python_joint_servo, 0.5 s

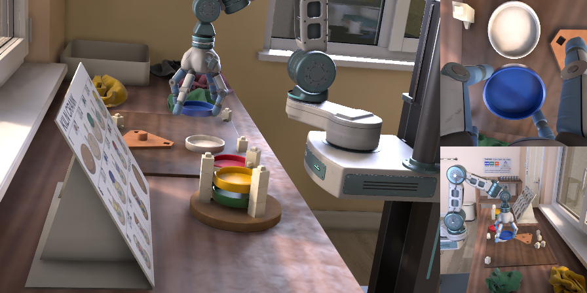R joints 54 -55 1 121 0 58 33, 462 -134 97, 1 0 -100, 84 -55 1, 96, tips 0 -56 157, 110 0 149, 0 59 157, -110 0 149. Torso joints 465. Camera 650 1476 509, -15 -94 -31, -99 13 9
arm.servo_j([0.946, -0.954, 0.015, 2.111, 0.007, 1.006, 0.582])
arm.gripper.move(0.096)
arm.move_thumb(0.000, -0.056, 0.157)
arm.move_index(0.110, 0.000, 0.149)
arm.move_middle(0.000, 0.059, 0.157)
arm.move_ring(-0.110, 0.000, 0.149)
torso.move(0.465)

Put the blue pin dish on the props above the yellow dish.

arm.servo_j([0.703, -1.061, -0.094, 2.147, 0.007, 1.085, 0.930])
arm.gripper.move(0.082)
arm.move_thumb(0.000, -0.047, 0.156)
arm.move_index(0.101, 0.000, 0.154)
arm.move_middle(0.000, 0.045, 0.156)
arm.move_ring(-0.098, 0.000, 0.156)
